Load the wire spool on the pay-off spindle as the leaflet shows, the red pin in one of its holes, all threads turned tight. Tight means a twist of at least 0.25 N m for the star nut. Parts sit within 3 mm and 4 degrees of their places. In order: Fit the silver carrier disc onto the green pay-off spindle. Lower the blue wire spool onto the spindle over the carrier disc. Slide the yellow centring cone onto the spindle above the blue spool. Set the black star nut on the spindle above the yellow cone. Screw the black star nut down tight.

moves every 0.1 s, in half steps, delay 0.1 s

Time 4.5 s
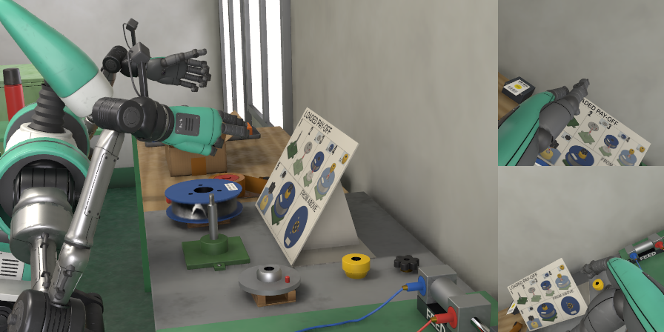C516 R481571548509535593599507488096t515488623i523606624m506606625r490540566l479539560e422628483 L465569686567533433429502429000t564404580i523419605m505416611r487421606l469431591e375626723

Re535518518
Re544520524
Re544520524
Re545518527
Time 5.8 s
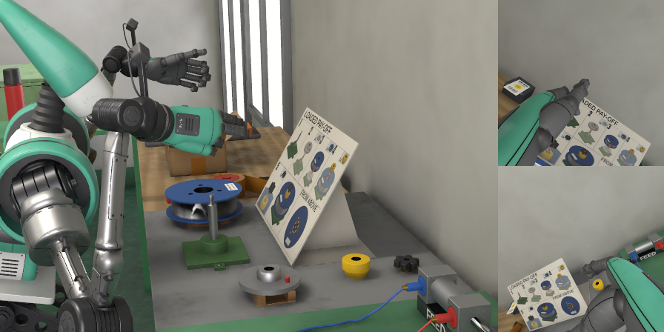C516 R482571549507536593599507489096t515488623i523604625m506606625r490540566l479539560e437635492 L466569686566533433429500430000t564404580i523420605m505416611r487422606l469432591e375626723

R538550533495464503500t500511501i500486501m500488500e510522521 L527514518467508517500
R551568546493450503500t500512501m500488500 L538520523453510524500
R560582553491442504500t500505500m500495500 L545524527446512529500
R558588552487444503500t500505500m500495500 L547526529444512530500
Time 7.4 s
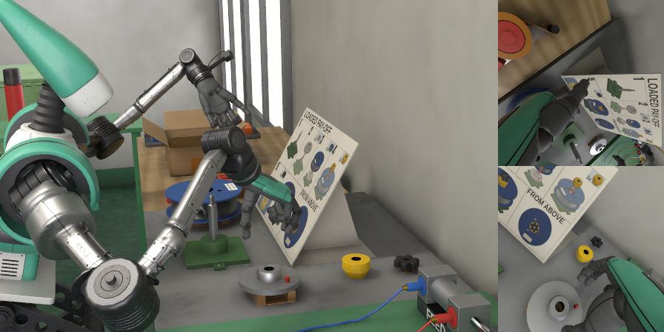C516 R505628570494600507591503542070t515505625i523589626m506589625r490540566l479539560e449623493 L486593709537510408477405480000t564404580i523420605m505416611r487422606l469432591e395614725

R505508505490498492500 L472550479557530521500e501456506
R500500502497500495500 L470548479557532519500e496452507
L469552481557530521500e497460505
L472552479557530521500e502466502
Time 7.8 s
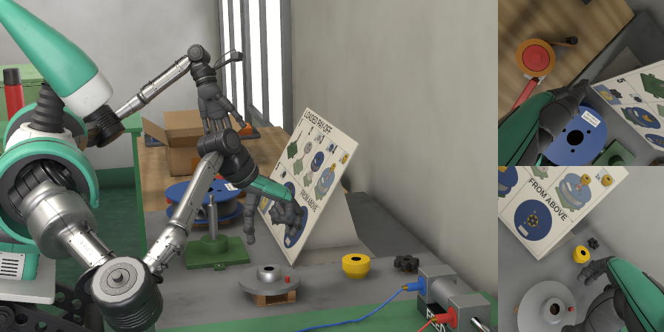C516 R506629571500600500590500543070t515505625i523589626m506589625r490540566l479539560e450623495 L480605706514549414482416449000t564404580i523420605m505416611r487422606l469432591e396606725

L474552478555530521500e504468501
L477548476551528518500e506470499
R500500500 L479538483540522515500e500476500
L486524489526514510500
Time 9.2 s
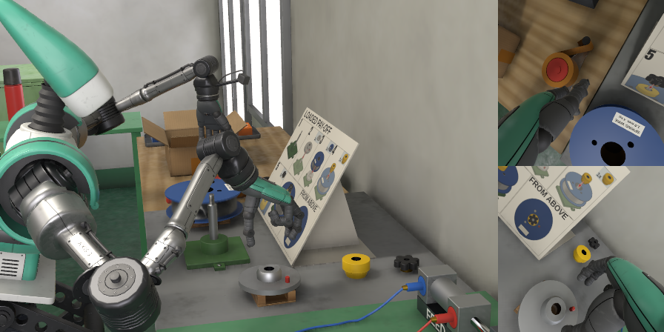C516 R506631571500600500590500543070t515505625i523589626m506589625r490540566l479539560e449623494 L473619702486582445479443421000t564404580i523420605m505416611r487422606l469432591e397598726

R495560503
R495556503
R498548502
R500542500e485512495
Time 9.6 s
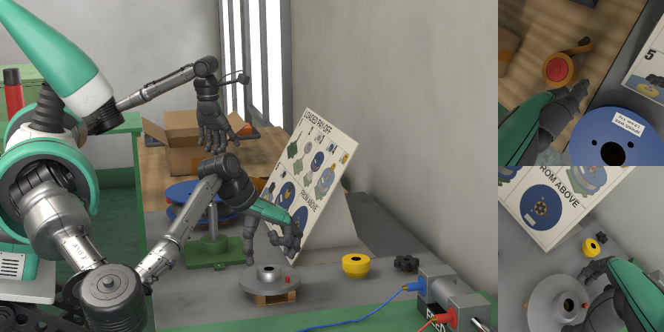C516 R505642572499600500590501543070t515505625i523589626m506589625r490540566l479539560e445625492 L473619702486582445479443421000t564404580i523420605m505416611r487422606l469432591e397598726

R500530498
R500520500
R500508500
hold
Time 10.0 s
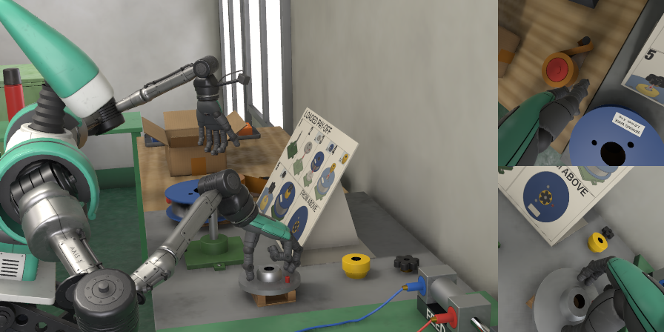C516 R505649572500600500591500542070t515505625i523589626m506589625r490540566l479539560e443627491 L473619702486582445479443421000t564404580i523420605m505416611r487422606l469432591e397598726

Ri501501500
hold
hold
Rt500503500i500497500m500495500
hold
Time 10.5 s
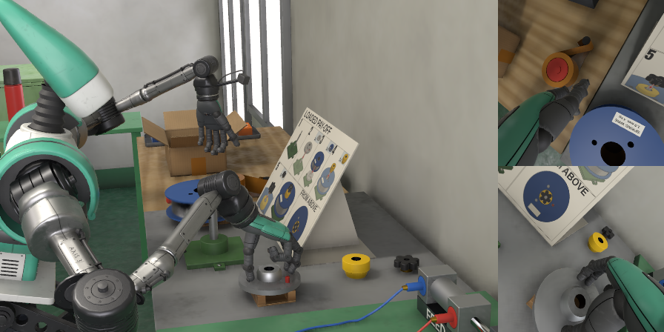C516 R505649572500600500591500542070t515505625i524589626m506589625r490540566l479539560e443627491 L473619702486582445479443421000t564404580i523420605m505416611r487422606l469432591e397598726

Rt500504500i500496500m500495500
Rt500504500i500496500m500495500
Ri500496500m500495500
Rt500504500i500496500m500495500
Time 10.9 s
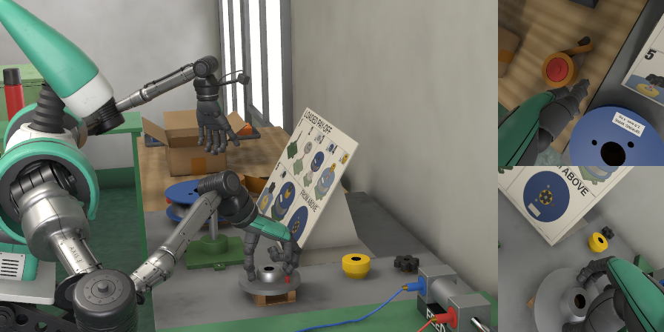C516 R505649572500600500591500542061t515508625i524586626m506583625r490540566l479539560e443627491 L473619702486582445479443421000t564404580i523420605m505416611r487422606l469432591e397598726

Ri500496500m500495500
Rt500504500i500495500m500495500
Rt500504500m500495500
Rt500504500i500495500m500495500
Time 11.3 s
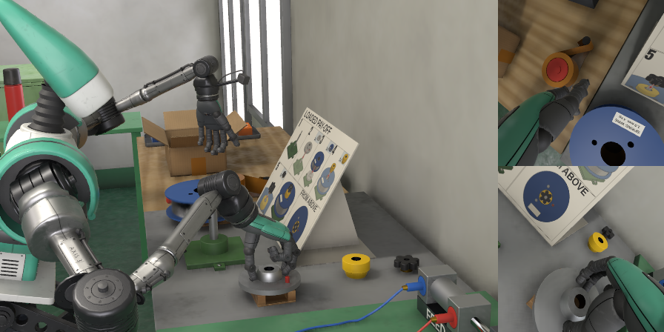C516 R505649572500600500591500542053t515511625i524583626m506576625r490540566l479539560e443627491 L473619702486582445479443421000t564404580i523420605m505416611r487422606l469432591e397598726

Rt500504500i500495500m500495500
Rt500504500i500495500m501500500
Rt500500499i500495500m500501500
Ri500495500
Ri500494500
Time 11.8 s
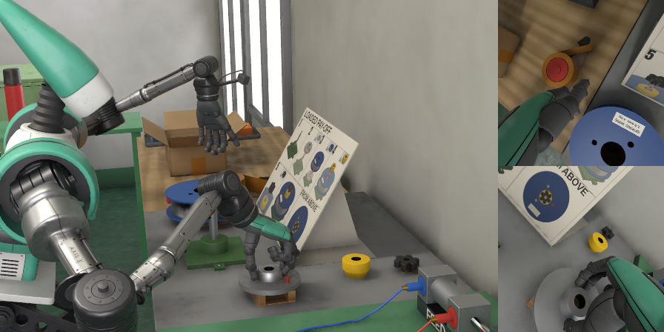C516 R505649572500600500591500542048t515513624i524577626m506575625r490540566l479539560e443627491 L473619702486582445479443421000t564404580i523420605m505416611r487422606l469432591e397598726

Ri500494500
Rt500500501i499494500
Ri499494500
Rt500503500i499498499m500499499
Rt501516498i499492498m500493498r500500498l500500499
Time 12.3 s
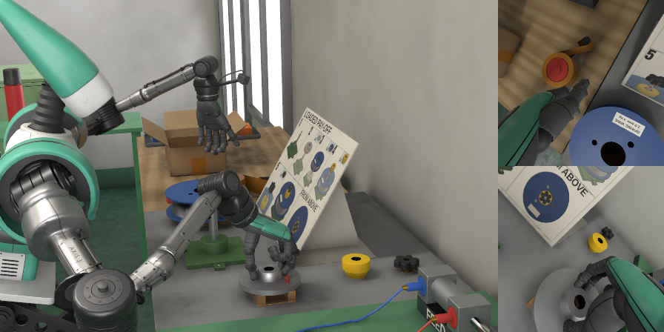C516 R505649572500600500591500542047t515512625i524573626m506574625r490540566l479539560e443627491 L473619702486582444479443421000t564404580i523420605m505416611r487422606l469432591e397598726

Rt502529494i498485496m500487496r500500497l500500497
Rt503537490i498480495m500484495r500500497l501500497
Rr500500497
Rt503536490i498479494m499483494r500500497l501501498
Rr500500497l501500498
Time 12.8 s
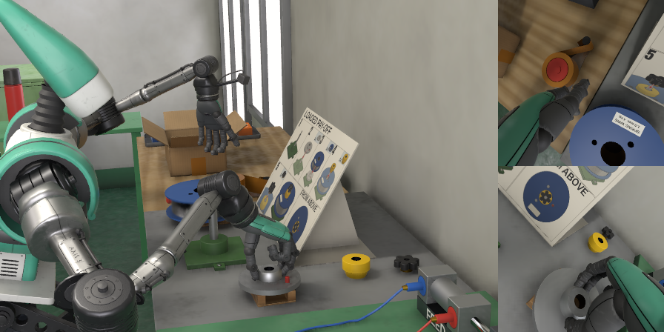C516 R505649572500600500591500542042t515515624i524572625m506572625r490540563l479539557e443626491 L473619702486582445479443421000t564404580i523420605m505416611r487422606l469432591e397598726

Rr500500497l500500498
Rr500500497l500500498
R498500500
R498492500t504536490r500501498l500501498
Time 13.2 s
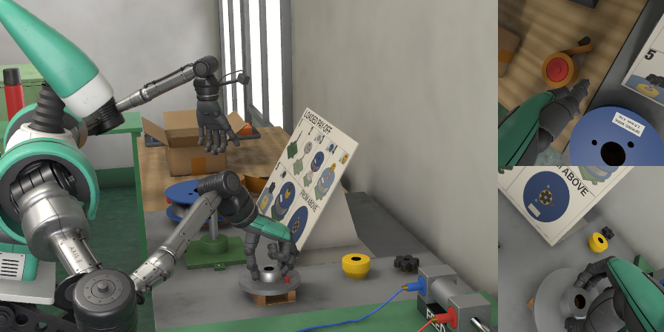C516 R505649572500600500591500542041t515515624i524572625m505572625r490540559l479540554e443627491 L473619702486582445479443421000t564404580i523420605m505416611r487422606l469432591e397598726

R498480502
R496458516
R493438531500496500500r499501499l500501499
R486426554500488500500
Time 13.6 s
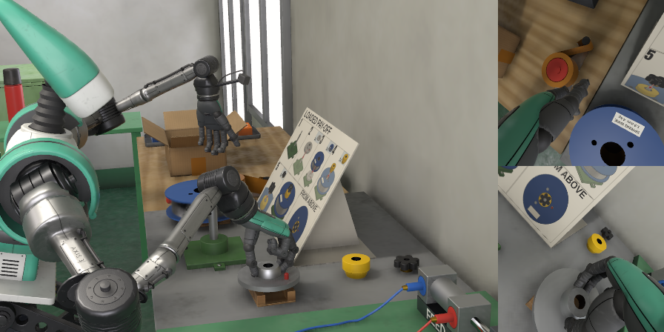C516 R505646573499600500591501542041t515515624i524572625m505571625r491541557l479541552e444627492 L473619702486582445479443421000t564404580i523420605m505416611r487422606l469432591e397598726

R482426572500478500500
R479428583500474500500m500484495r500501499
R479430585500476500500
R477428585500476500500e568470573
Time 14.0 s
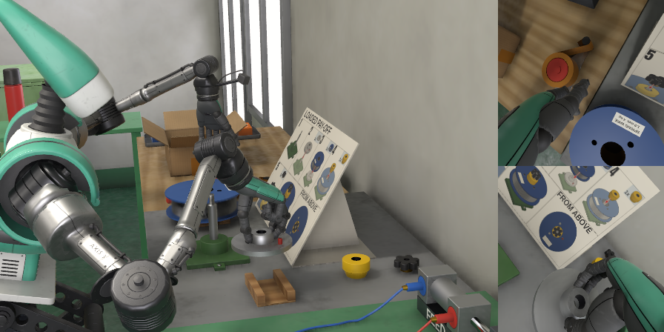C516 R502632585499600500585501553041t515515624i524571625m505571625r490542556l478542551e457627504 L473619702486582445479443421000t564404580i523420605m505416611r487422606l469432591e397598726

R477428585500476500500e562448563
R477428583500478500500e555436557
R477430585502478500500e549432556
R479438583502478498500e539444562
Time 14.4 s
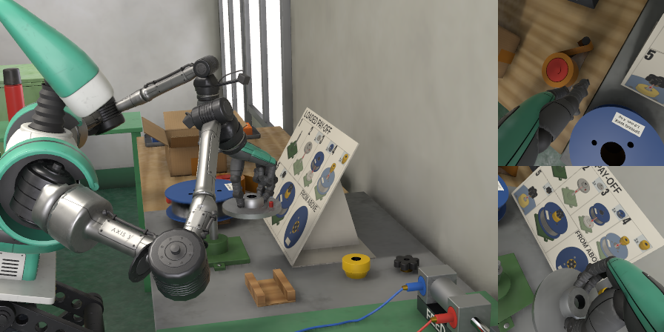C516 R497619602499600499575501566041t515515624i524571625m505571625r490542556l478542551e470619518 L473619702486582445479443421000t564404580i523420605m505416611r487422606l469432591e397598726

R480452581502478498500e532462567
R481486576500478500500
R481520567500480500500
R487534548502484500500
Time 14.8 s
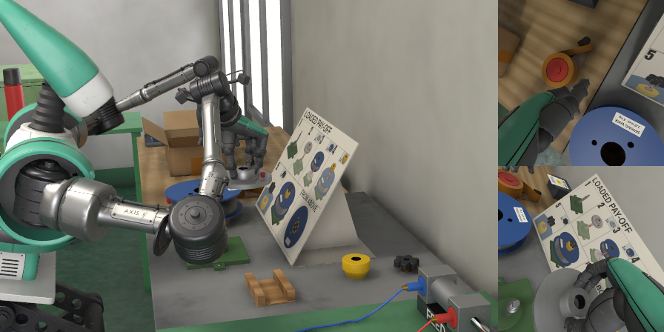C516 R493610618500600499564501577041t515515624i524571625m506571625r490542556l478542551e476610531 L473619702486582445479443421000t564404580i523420605m505416611r487422606l469432591e397598726

R491528531502490500500
R495514513
hold
R500498500
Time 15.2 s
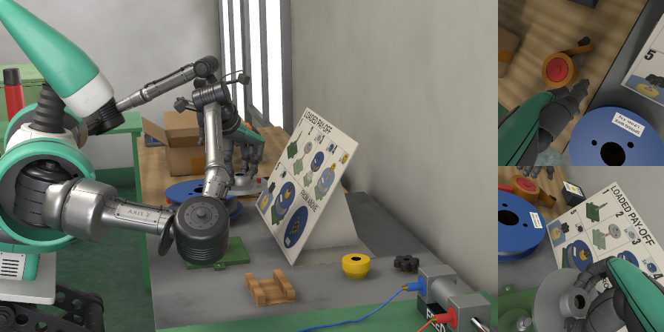C516 R491616626499600499557501582041t515515624i524571625m506571625r490542556l478542551e477613535 L473619702486582445479443421000t564404580i523420605m505416611r487422606l469432591e397598726

hold
hold
R492496498500498498500
R482498496
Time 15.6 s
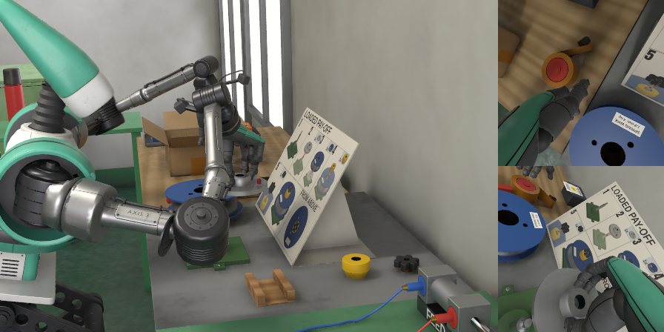C516 R491616626499600500557501582041t515515624i524571625m506571625r490542556l478542551e477613534 L473619702486582445479443421000t564404580i523420605m505416611r487422606l469432591e397598726

R465498492500500498500
R453498491498500498500
R444498492498500498500
R444502492498500498500
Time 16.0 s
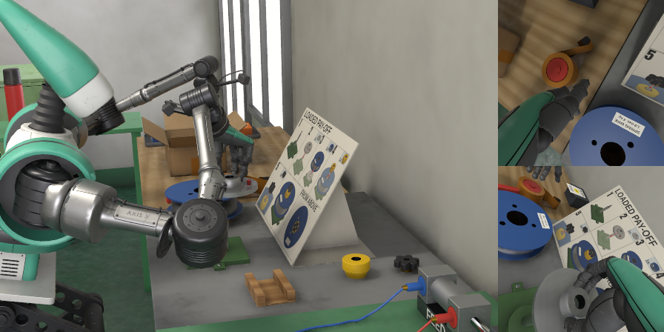C516 R484617625501600499557500582041t515515624i524571625m506571625r490542556l478542551e476614533 L473619702486582444479443421000t564404580i523420605m505416611r487422606l469432591e397598726

R453510491498500498500
R465520492
R480532496
R492542498e490528490
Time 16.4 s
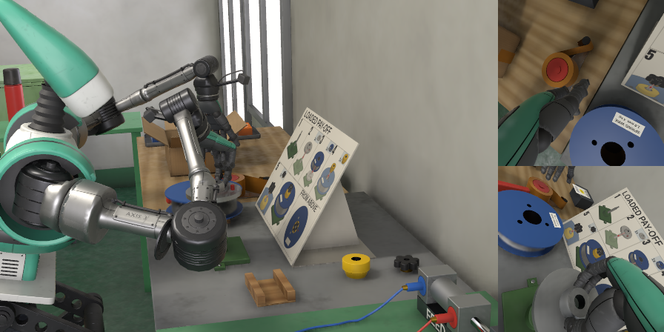C516 R475621623503600499557499582041t515515624i524571625m506571625r490542556l478542551e476615531 L473619702486582444479443421000t564404580i523420605m505416611r487422606l469432591e397598726

R498548500
R500552500
R500556500
R500556500
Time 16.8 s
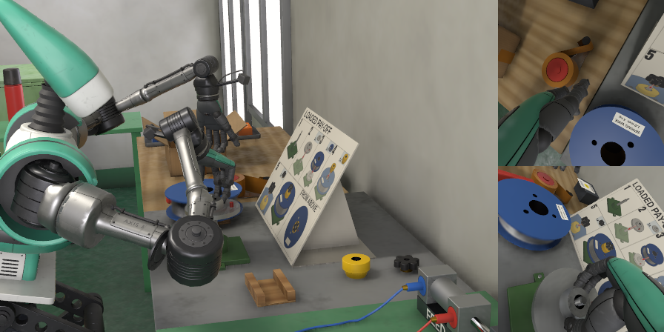C516 R475630623502600499557500582041t516515624i524571625m506571625r490542556l478542551e474620529 L473619702486582444479443421000t564404580i523420605m505416611r487422606l469432591e397598726

R500554500
R500550498
R500542500
R500536500
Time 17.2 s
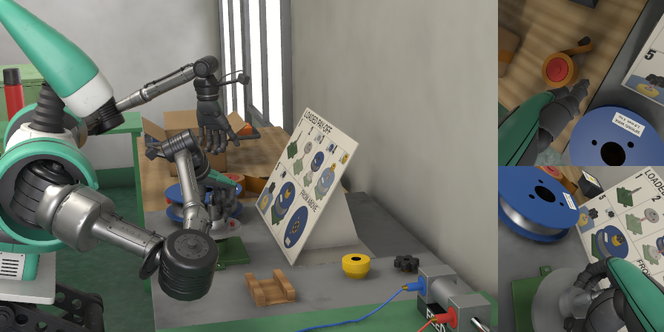C516 R475641623502600499557500582041t516515624i524571625m506571625r490542556l478542551e471625525 L473619702486582444479443421000t564404580i523420605m505416611r487422606l469432591e397598726

R502524500
R500514498
hold
R500506500498500500500
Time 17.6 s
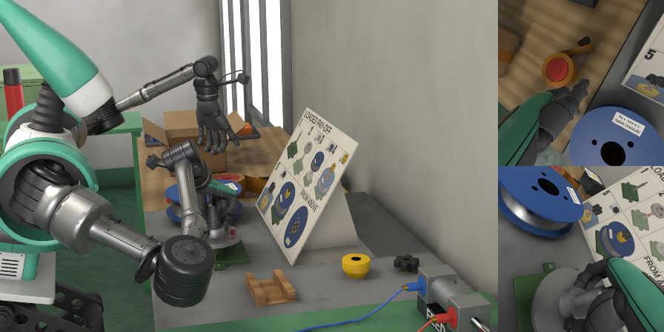C516 R475645623503600499557499582041t516515624i524571625m505571625r490542556l478542551e469627524 L472618702486582445479443421000t564404580i523420605m505416611r487422606l469432591e397598726

hold
Rt502537489i497481495m500484493r500501500
hold
Rt500520497i498490498m500492497
Rt501500500i501500500m500500501r500499500
Rt500499500i500501500m500501500
R500506498t500499500i500502500m500501500
Rt500499500i500503500m500502500
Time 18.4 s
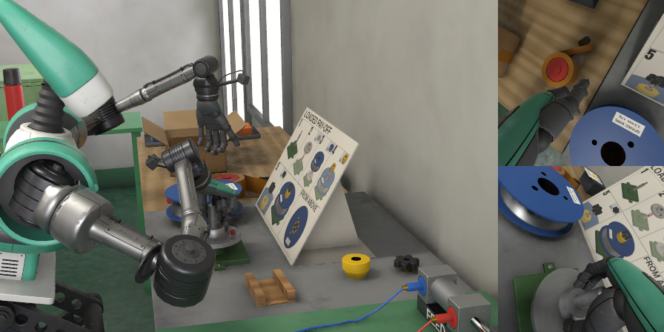C516 R475645623503600499557499582046t516512624i524573625m506573625r490542556l478542551e469627524 L472619702486582445479443421000t564404580i523420605m505416611r487422606l469432591e397598726

Rt500498500i500503500m500503500
Rt500494500i500511500m500509500r500500503l500499501
Rt499489500i499518500m500514500r500499504l501497503
Rt499488500i499520500r500497504l501498505
Rt499491499i499516499m501507500r500499506l500499503
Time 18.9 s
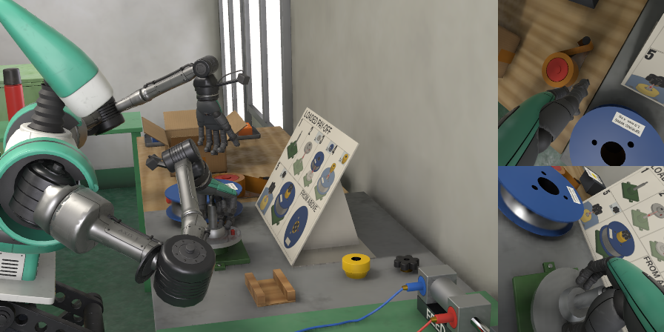C516 R475645623503600499557499582069t515503624i524588625m506586625r490540560l479539554e469627524 L472619702486582445479443421000t564404580i523420605m505416611r487422606l469432591e397598726

Rt499497499l500500502
Rt500501500i499500500r500501504l500500504
Rt500507501i500494501m500499500
Rt501518501i500488502m500495500r500500499l501500500
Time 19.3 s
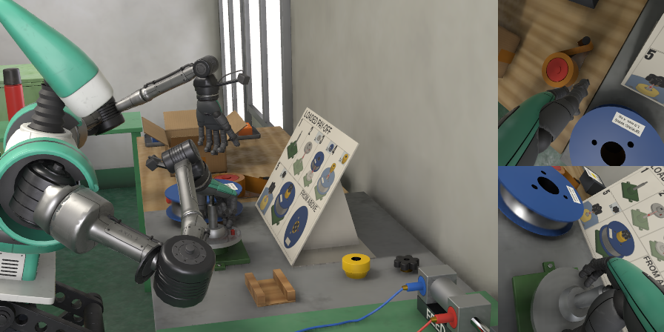C516 R475645623503600499557499582075t515500624i523594625m506586625r490541565l478539559e469627524 L472619702486582445479443421000t564404580i523420605m505416611r487422606l469432591e397598726

Rt501528499i500485501m500490499r500500497l501500497
Rt502526498i500487500m500491499
Rt501515498i500490499m500494499r500500497l501500497
Rt501510498m500493499r500500497
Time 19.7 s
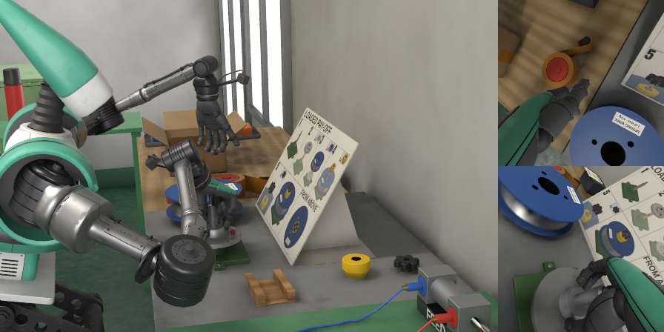C516 R475645623503600499557499582049t515516625i523582626m506577624r490540563l479539556e469626524 L472618701486582445479443421000t564404580i523420605m505416611r487422606l469432591e397598726

R502502502t501507499m500495500l500500498
R502494502t501504500i500499500m500497501r499500497l500500498
R500474502t500502500i500501500m500500501l500501498
R500444502t500502500r500501499l500501500
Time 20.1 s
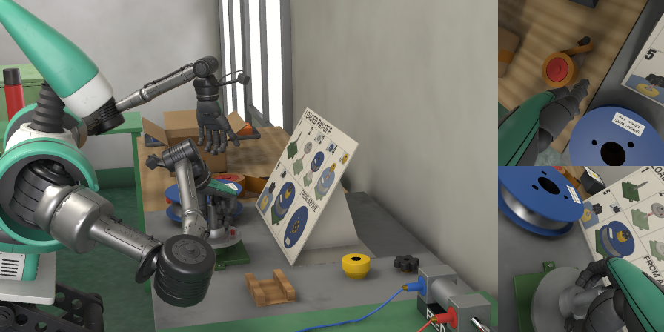C516 R475644623503600498557500582046t515515624i523577625m506574625r490540559l479539553e469626524 L473619702486582445479443421000t564404580i523420605m505416611r487422606l469432591e397598726

R500418502t500504500i501499500m500497500r500501501e521472527
R498408502t500495500i501503500m500509500r500500504l500499504
R498414502502510502500t500489500i500509500m500515500
R500428502505526507500t500488500i500510500m500514500
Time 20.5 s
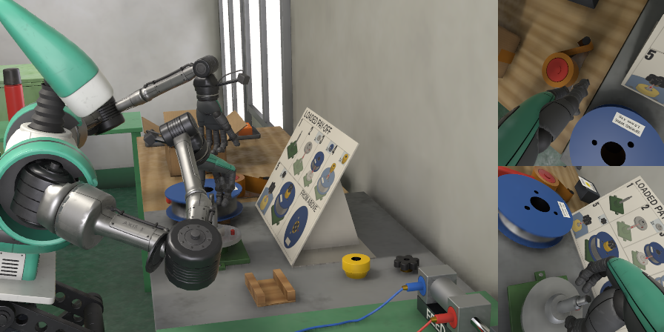C516 R475627623503600499558500581054t515513624i524582625m506581625r490540562l478539556e474619530 L473619702486582445479443421000t564404580i523420605m505416611r487422606l469432591e397598726

R499450504508544512500r500500502l500500502e519448523
R497470512509554514500t500497500r500500502e517430514
R496486520509558516500r500500502l501500502e516420512
R492492527511558517500r500500502e512420519
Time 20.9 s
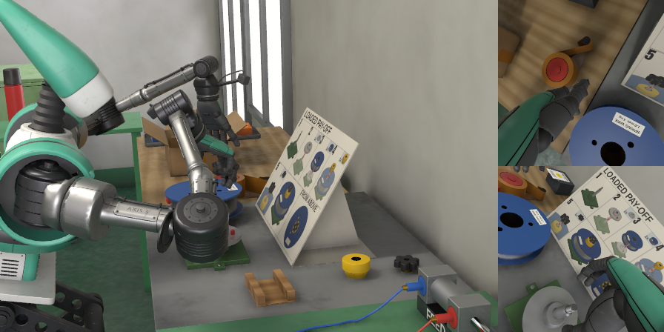C516 R475620625495600503579502561068t515505624i524588625m506588625r490540564l478539558e477611533 L473619702486582445479443421000t564404580i523420605m505416611r487422606l469432591e397598726

R491498529511560517500l500500501e509422525
R491498531511560517500r500500501l500500501e506422530
R493498531511560517500e500426535
R491500531511560517500e497434538
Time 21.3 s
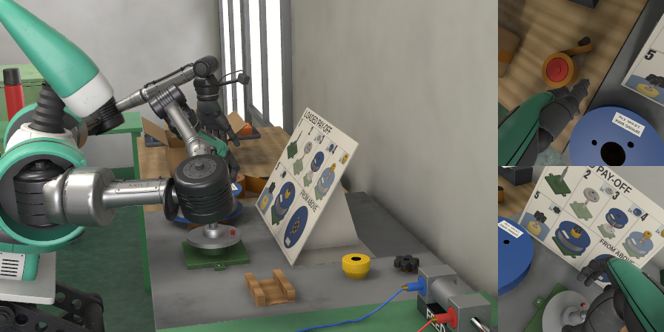C516 R472620631486598513596510525068t515505624i524588625m506588625r490540566l479539559e479595538 L473619702486582445479443421000t564404580i523420605m505416611r487422606l469432591e397598726

R489498530511560515500e493432539
R489500528511560517500e490438543
R491498531511560517500e489444541
R491498531511560517500e488456542
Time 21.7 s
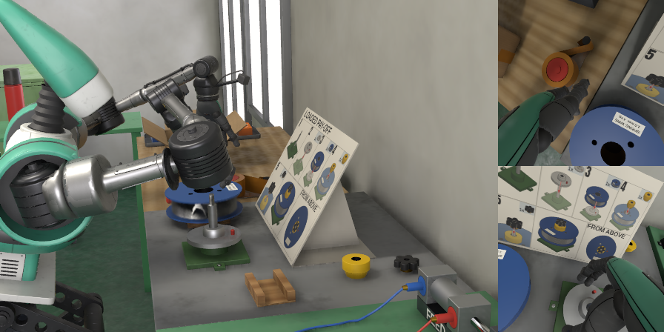C516 R470620637483595526597521486068t515505624i524588625m506588625r490540566l479539560e477582546 L472619702486582445479443421000t564404580i523420605m505416611r487422606l469432591e397598726

R489498530511558517500e486458544
R487500530511558517500e488468542
R487500530511558517500e482464541 Le500498500
R489500530511560517500e484474544
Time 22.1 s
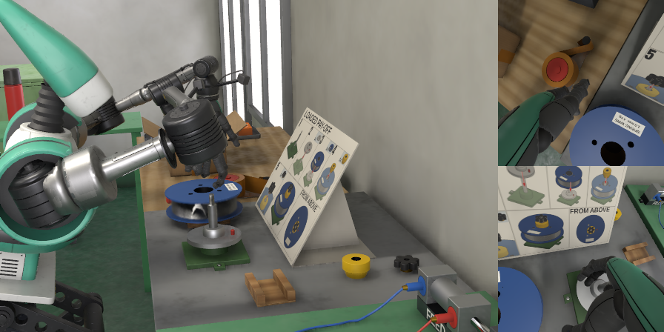C516 R468620645486591540577535447068t515505624i524588625m506588625r490540566l479539560e474572557 L473619702486582445479443421000t564404580i523420605m505416611r487422606l469432591e397597726

R489500530511560517500e487484540
R487498530511560517500e493502539
R487498530511558515500e493504541
R487500532511558517500
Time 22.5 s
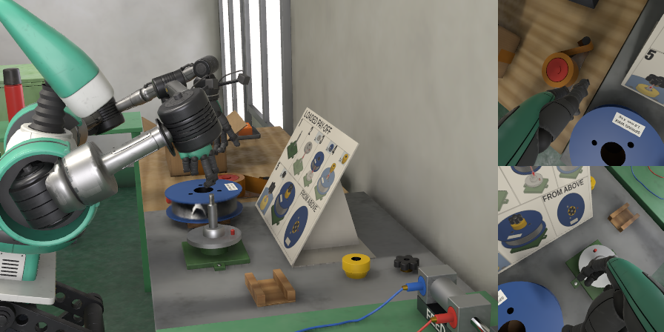C516 R466620651495587550545547424068t515505624i524588625m506588625r490540566l479539560e472570565 L473619702486582445479443421000t564404580i523420605m505416611r487422606l469432591e397597726

R487500532511558517500
R487502532511558517500
R487500532511558517500
R487500530511556517500
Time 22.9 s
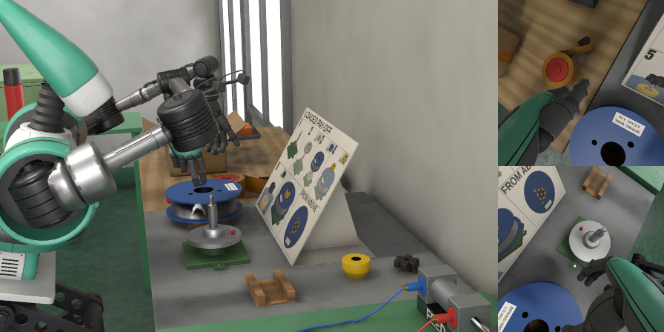C516 R464620657504584555511554416068t515505624i524588625m506588625r490540566l479539560e471571570 L473619702486582445479443421000t564404580i523420605m505416611r487422606l469432591e397597726

R490500524509548512500e492498519
R492500519506534510500e487482511
R495498511505520505500e488478506
hold
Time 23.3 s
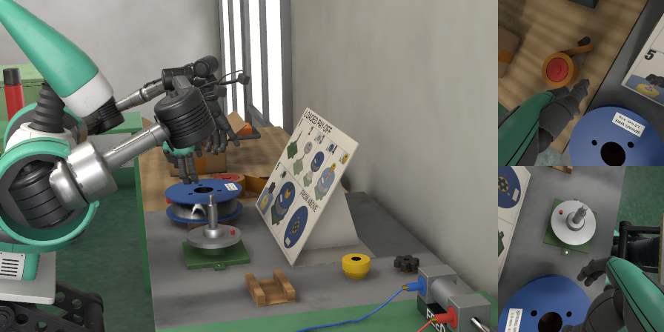C516 R462620662514582555481557420068t515505624i524588625m506588625r490540566l479539560e469571575 L473619702486582445479443421000t564404580i523420605m505416611r487422606l469432591e397597726

hold
hold
hold
hold
Rt517509501i500510499m500504501r500500501
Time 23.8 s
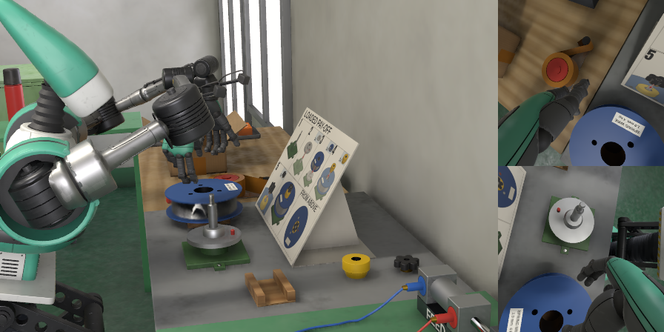C516 R462620662515582556480558421068t515505624i524588625m506588625r490540566l479539560e468570575 L473619702486582445479443421000t564404580i523420605m505416611r487422606l469432591e397597726

Rt543531495i501524494m500517501r499500517l500499504
Rt554555478i502538485m499538495r496527548l497508529
Rt536571461i502541476m498555480r493578545l487542544
Rt497570455i502528480m498543478r494597513l478576523
